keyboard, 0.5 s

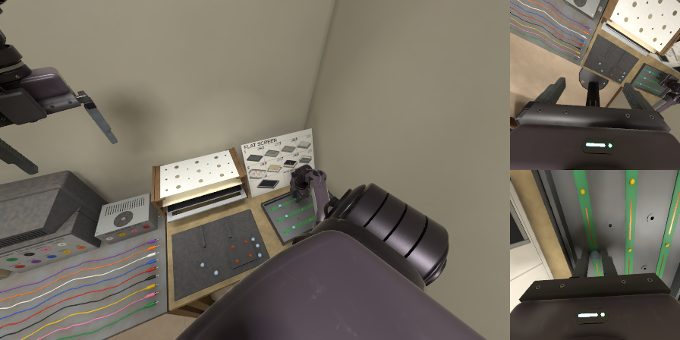R 225 790 517, 0 100 0, 35 0 -94, 24. L -331 202 236, 0 100 0, 73 0 68, 110. Base. Head -43 47. Camera 806, 0 73 68, 100 0 0

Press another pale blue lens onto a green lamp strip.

R> a41 r45 s30 L> s1
